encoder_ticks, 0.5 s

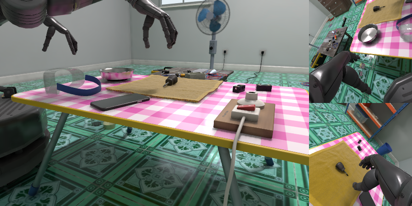R joints 61 15 -27 90 -2 -90 51, 685 -211 479, -1 0 -100, 87 -49 -1, 60, tips 15 11 125, 21 86 126, 4 86 125, -12 88 122, -28 90 109. L joints -4 1 -27 144 -23 -85 16, 335 114 452, -13 0 -99, -99 0 13, 96, tips 15 12 123, 21 -106 124, 4 -106 125, -13 -107 122, -28 -104 102. Torso joints 18. Camera 479 -911 492, 25 92 -28, 96 -27 -1
2737,2221,1741,3070,2023,1028,2633,60,15,11,125,21,86,126,4,86,125,-12,88,122,-28,90,109,2006,2062,1746,3686,1789,1085,2234,96,15,12,123,21,-106,124,4,-106,125,-13,-107,122,-28,-104,102,18

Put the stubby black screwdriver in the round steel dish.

2837,2112,1667,2740,1945,1154,2823,66,15,7,125,21,87,126,4,87,125,-12,88,122,-28,90,109,2006,2063,1746,3687,1789,1085,2234,96,15,12,123,21,-106,124,4,-106,125,-13,-107,122,-28,-104,102,18
